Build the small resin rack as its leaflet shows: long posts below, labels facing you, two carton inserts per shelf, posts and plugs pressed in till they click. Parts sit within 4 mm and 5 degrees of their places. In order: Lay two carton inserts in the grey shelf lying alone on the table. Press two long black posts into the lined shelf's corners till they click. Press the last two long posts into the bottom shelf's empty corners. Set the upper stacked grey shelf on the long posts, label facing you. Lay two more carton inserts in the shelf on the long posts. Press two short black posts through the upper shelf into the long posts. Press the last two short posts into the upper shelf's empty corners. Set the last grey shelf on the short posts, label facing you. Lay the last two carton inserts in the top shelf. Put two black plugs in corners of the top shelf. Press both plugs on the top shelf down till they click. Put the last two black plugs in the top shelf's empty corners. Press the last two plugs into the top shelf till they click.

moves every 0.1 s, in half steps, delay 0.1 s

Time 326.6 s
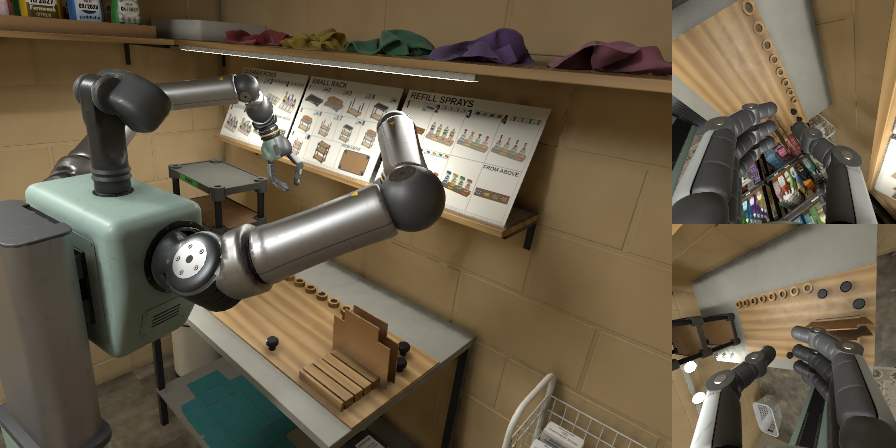C521 R535602517488589545556544429018t500481645i523517646m500517646r477517646e530547413 L476595581540592499590461519018t500518645i523483646m500483646r477483646e374538561

B489475478
B493484487
hold
hold
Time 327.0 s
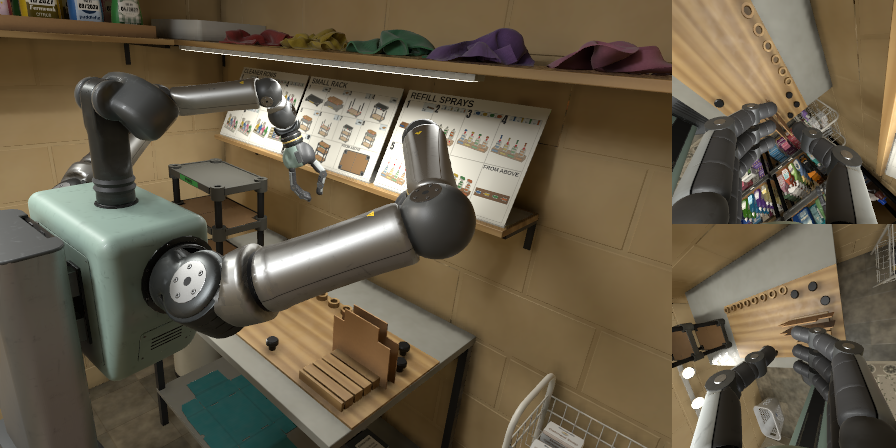C521 R546602496491589545551543426018t500481645i523517646m500517646r477517646e534547392 L492595564540592496591461513018t500518645i523483646m500483646r477483646e389538551

hold
hold
hold
hold
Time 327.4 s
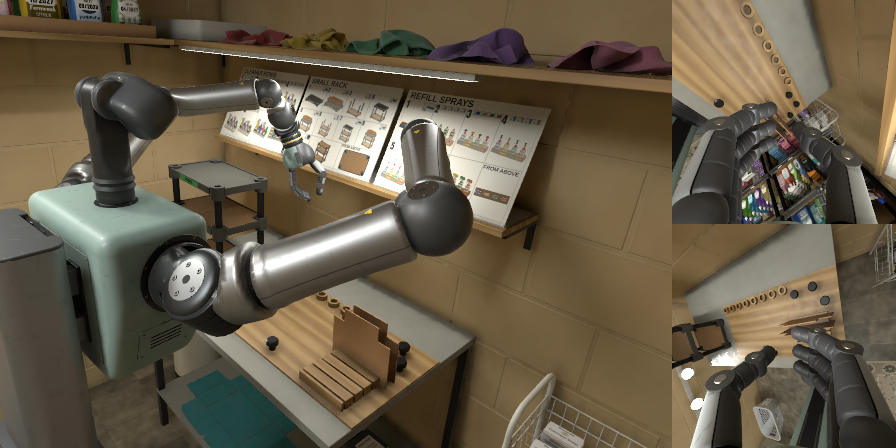C521 R545602498491589545551543425018t500481645i523517646m500517646r477517646e534547392 L491596566540591495591461513018t500518645i523483646m500483646r477483646e389538551

hold
hold
hold
R497520496502512510500t500501500i500499500m500499500r500499500 L500522491493494496500t500499500i500501500m500501500r500501500
